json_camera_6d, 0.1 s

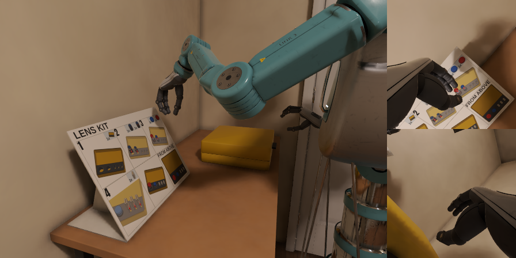R 414 -32 1054, -66 28 70, -43 -90 -5, 50, tips 15 14 124, 22 79 125, 4 79 125. L -76 -63 817, 0 97 24, 86 12 -49, 18, tips 15 -30 124, 21 -63 125, 4 -64 125. Base. Camera 407, 0 -97 -24
{"right": {"position": [0.414, -0.032, 1.054], "rotation": [-0.616, 0.339, -0.711, -0.434, -0.899, -0.052], "gripper": 0.050, "thumb": [0.015, 0.014, 0.124], "index": [0.022, 0.079, 0.125], "middle": [0.004, 0.079, 0.125]}, "left": {"position": [-0.076, -0.063, 0.817], "rotation": [0.506, -0.207, 0.837, 0.862, 0.125, -0.491], "gripper": 0.018, "thumb": [0.015, -0.030, 0.124], "index": [0.021, -0.063, 0.125], "middle": [0.004, -0.064, 0.125]}, "base": [0.000, 0.000, 0.000]}

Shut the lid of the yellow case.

{"done": true}
